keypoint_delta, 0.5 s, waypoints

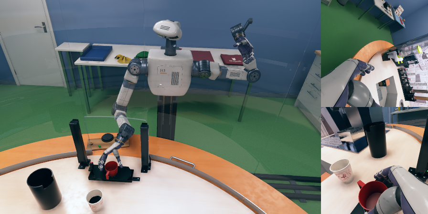R -250 940 788, 15 69 -70, -97 -2 -23, 94, tips 15 -8 124, 21 101 125, 4 101 126, -13 101 122, -27 95 107. L 468 393 1142, -53 12 -84, -76 -51 40, 96, tips 15 12 123, 21 -106 124, 4 -106 125, -13 -107 122, -28 -104 102. Base. Camera 1823, 1 56 83, 100 -2 0

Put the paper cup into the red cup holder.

R493479490505498499497496495t500498499i500503499m500504500r500504500l499508496 L500500500 B500500500
